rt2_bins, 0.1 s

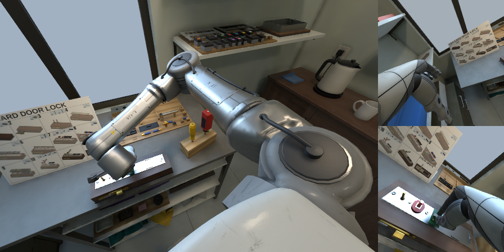R 517 -49 88, 1 -1 -100, 96 -29 1, 0, tips 17 41 134, 17 60 135, 7 49 67, -11 47 60. L 405 514 466, 0 0 -100, -100 0 0, 104, tips 9 10 133, 25 -112 135, 7 -113 135, -11 -113 131. Base. Head -39 46. Camera 117 -48 662, 54 -44 -72, -63 -78 0

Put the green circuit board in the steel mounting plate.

0 128 128 127 128 128 128 255 128 128 128 128 128 128 128 128 128 128 128 128 128 128 128 128 128 128 0 128 128 128 128 128 128 128 128 128 128 128 128 128 128 128 128 128
